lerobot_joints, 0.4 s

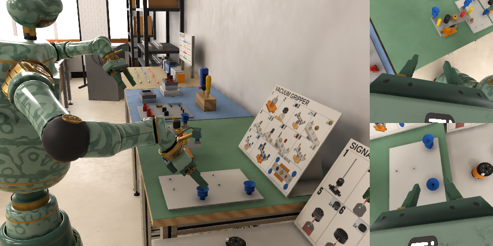R joints 59 77 -70 119 58 -63 -104, 503 -379 79, 62 -3 -79, -6 -100 -1, 60. L joints 79 85 -62 134 -106 69 -15, 424 258 238, 44 -46 -77, -72 -70 1, 64. Torso joints 322. Base. Camera 151 -1218 555, 32 89 -32, 94 -34 0
{"right_j1.pos": 58.9, "right_j2.pos": 77.5, "right_j3.pos": -70.2, "right_j4.pos": 119.2, "right_j5.pos": 58.5, "right_j6.pos": -62.7, "right_j7.pos": -103.6, "right_grip.pos": 54, "left_j1.pos": 78.7, "left_j2.pos": 84.5, "left_j3.pos": -61.7, "left_j4.pos": 133.7, "left_j5.pos": -105.7, "left_j6.pos": 68.9, "left_j7.pos": -15.1, "left_grip.pos": 58, "t1.pos": 321.5, "forward.pos": 0.0, "left.pos": 0.0, "turn_left.pos": 0.0}

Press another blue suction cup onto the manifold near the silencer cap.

{"right_j1.pos": 58.5, "right_j2.pos": 77.4, "right_j3.pos": -70.4, "right_j4.pos": 119.0, "right_j5.pos": 57.9, "right_j6.pos": -62.3, "right_j7.pos": -103.6, "right_grip.pos": 54, "left_j1.pos": 78.7, "left_j2.pos": 84.5, "left_j3.pos": -61.7, "left_j4.pos": 133.7, "left_j5.pos": -105.7, "left_j6.pos": 68.9, "left_j7.pos": -15.1, "left_grip.pos": 58, "t1.pos": 321.6, "forward.pos": 0.0, "left.pos": -0.1, "turn_left.pos": 0.0}
